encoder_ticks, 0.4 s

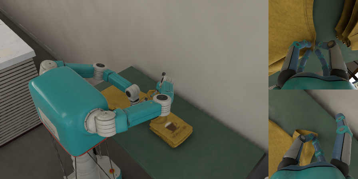R joints 80 32 -83 56 -70 43 -60, 647 -79 844, 28 51 -81, 6 -85 -52, 0, tips 0 -5 124, 75 0 122, 0 3 127, -75 0 121. L joints 77 -1 -72 76 70 -75 -137, 358 -170 826, -1 -27 -96, 69 -70 19, 21, tips 0 18 122, 15 0 121, 0 -16 121, -16 0 121. Torso joints 406. Base. Camera -302 -843 1929, 51 55 -67, 73 -68 -1
2955,2410,1100,2682,1251,2534,1369,0,0,-5,124,75,0,122,0,3,127,-75,0,121,2926,2036,1234,2912,2849,1191,489,21,0,18,122,15,0,121,0,-16,121,-16,0,121,406,0,0,2048

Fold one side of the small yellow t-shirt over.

2954,2410,1100,2682,1252,2534,1369,0,0,22,103,76,0,122,0,-39,90,-76,0,122,2945,2053,1254,2941,2865,1167,501,30,0,21,123,21,0,123,0,-22,123,-21,0,123,406,0,0,2048
